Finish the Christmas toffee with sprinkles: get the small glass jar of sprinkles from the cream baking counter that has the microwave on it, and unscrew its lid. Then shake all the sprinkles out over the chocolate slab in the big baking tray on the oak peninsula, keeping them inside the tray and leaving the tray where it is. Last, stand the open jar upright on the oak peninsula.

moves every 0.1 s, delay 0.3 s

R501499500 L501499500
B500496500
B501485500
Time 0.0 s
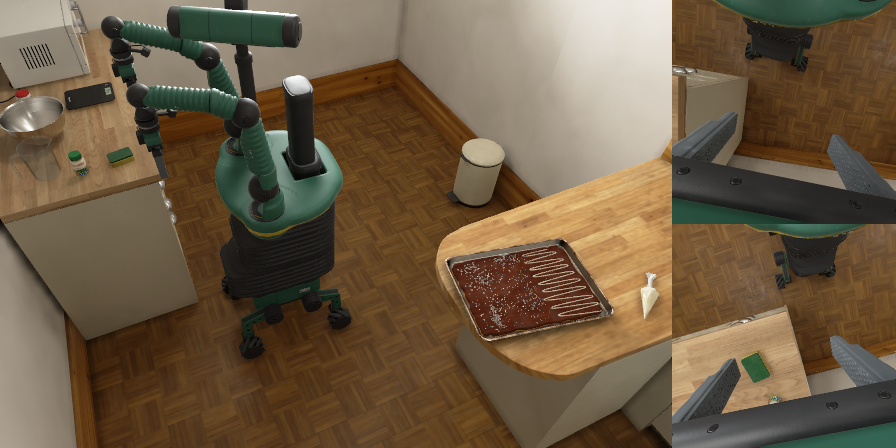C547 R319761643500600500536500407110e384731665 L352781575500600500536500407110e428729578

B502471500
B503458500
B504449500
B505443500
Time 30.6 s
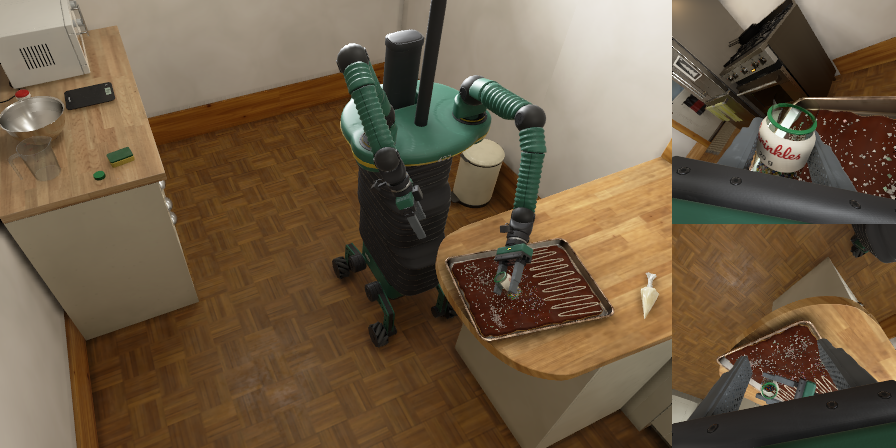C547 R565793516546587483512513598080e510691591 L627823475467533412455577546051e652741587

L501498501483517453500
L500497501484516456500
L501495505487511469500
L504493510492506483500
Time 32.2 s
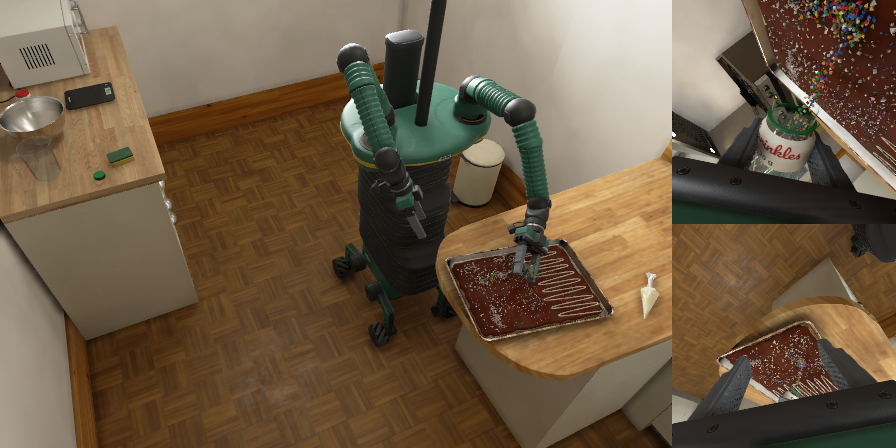C547 R565793517546587483512513598080e510691591 L645819487467529410580559489051e643734586

L527496491495502492500
L528489487496502492500e509517498
L526493495495502491500
L522500506495502490500
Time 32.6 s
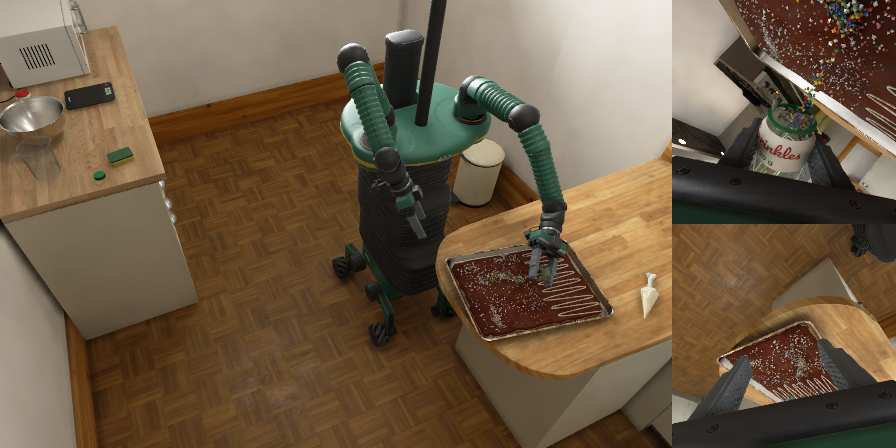C547 R565793517546587483512513598080e510691591 L657817481466527410587546482051e649742585

L521495510494502490500
L521488510495503490500
L521493519495503490500
L517501527495503491500
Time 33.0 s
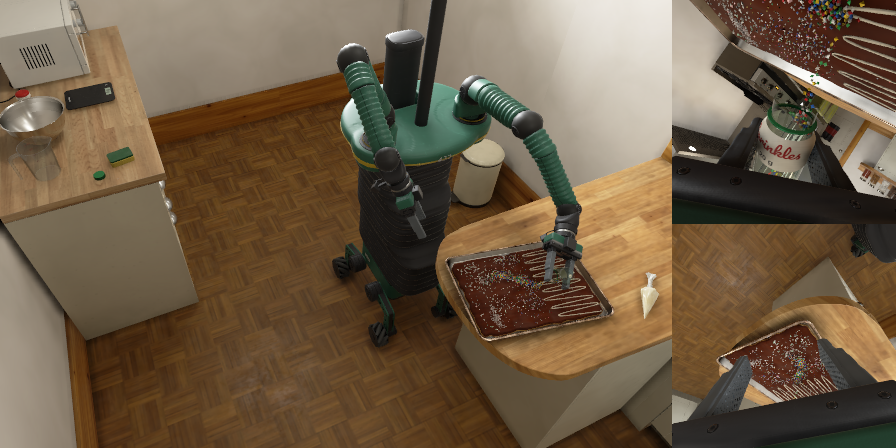C547 R565793517546587483512513598080e510691591 L668816479467526409591532476051e652745586

L511497520495502492500
L506489508496502494500
L503495507498502496500
L503505511
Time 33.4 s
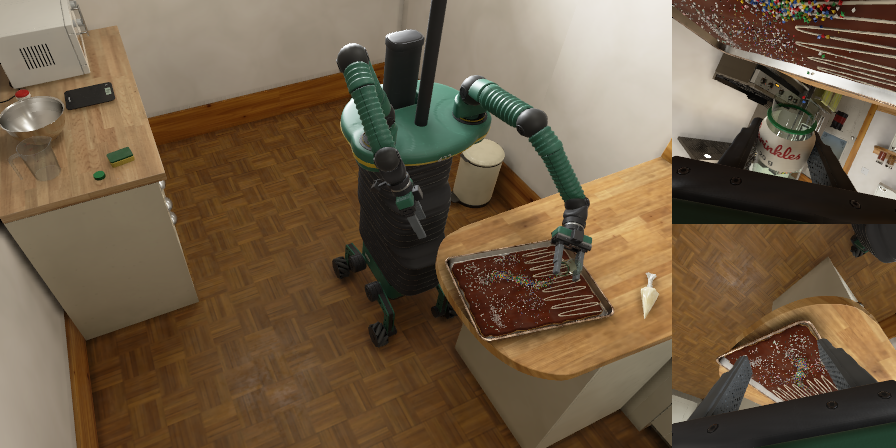C547 R565793517546587483512513598080e510691591 L675814486467524409594519471051e655744587

L504501508
L504492503
L504495506
L504505512
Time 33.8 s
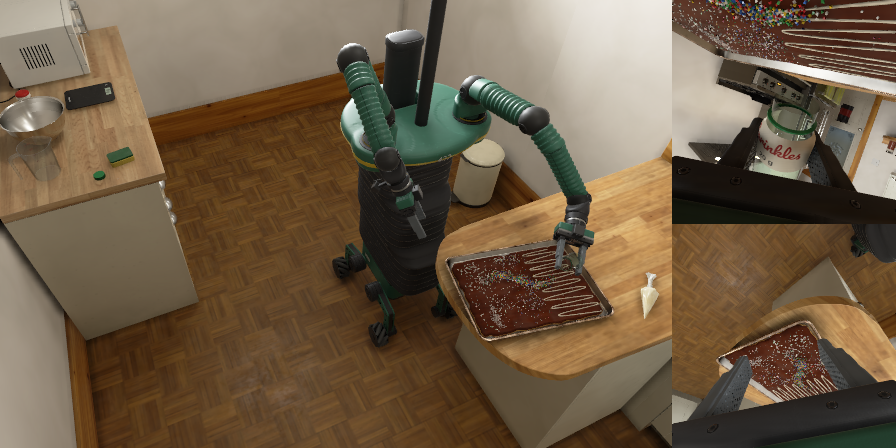C547 R565793517546587483512513598080e510691591 L677814490466523409594511468051e657743588

L502506510
hold
L500499501
hold
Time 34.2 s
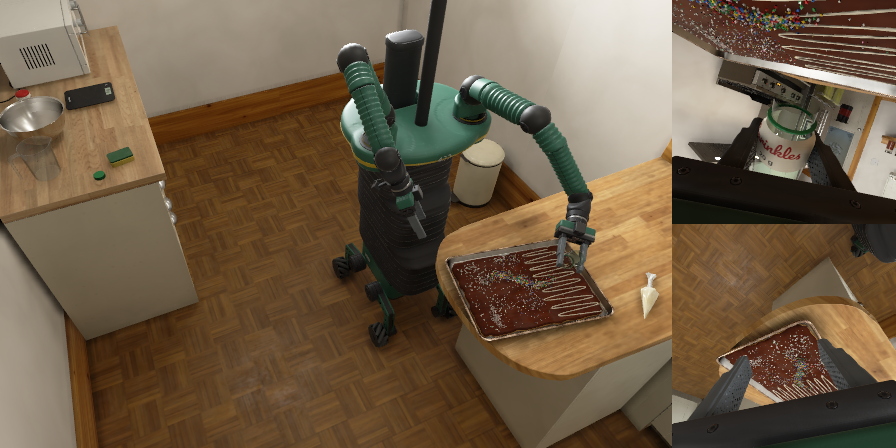C547 R565793517546587483512513598080e510691591 L679814493466523409594512468051e658742589

L500498501501499502500
L500498502505496515500e501502500
L500498502511492530500
L500499501515490541500
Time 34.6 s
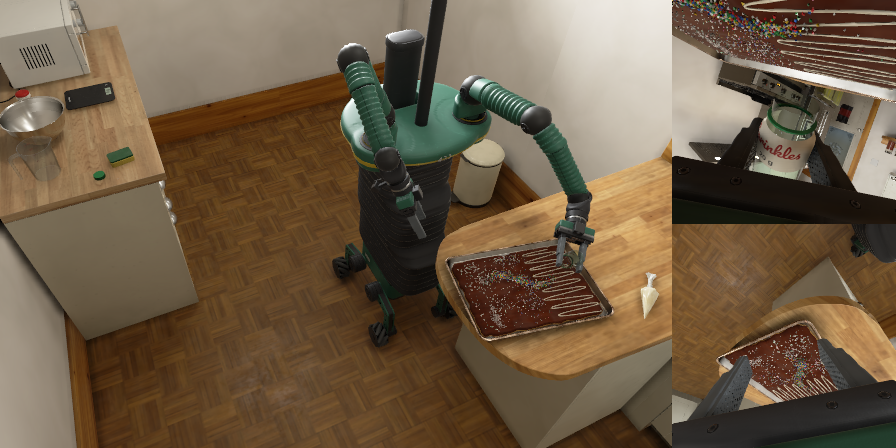C547 R565793517546587483512513598080e510691591 L679815493466523409594512468051e658743589

L501498501517488547500
L500498502518488550500
L500498502519488551500
L500498501519488551500e507499505
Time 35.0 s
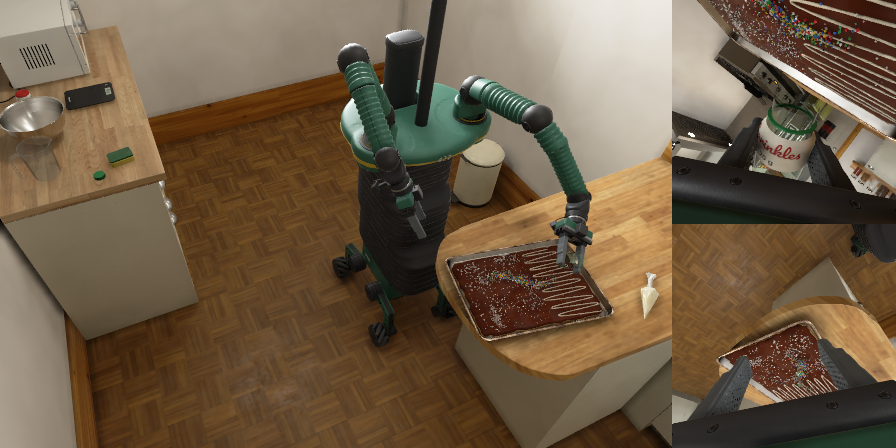C547 R565793517546587483512513598080e510691591 L679815493466523409584550482051e660742590

L500497501519487550500
L500498502519487550500
L499498502518488550500
L500498502516489545500
